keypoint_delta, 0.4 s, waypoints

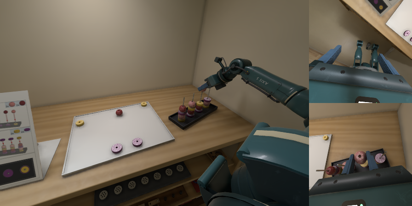R 262 287 639, -38 71 60, 84 0 54, 34. L -364 123 53, 0 100 0, 75 0 66, 110. Base. Head -41 31. Camera 446, 0 51 86, 100 0 0

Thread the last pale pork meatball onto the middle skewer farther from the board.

R501551499504500503496500498 L500500500 E500500
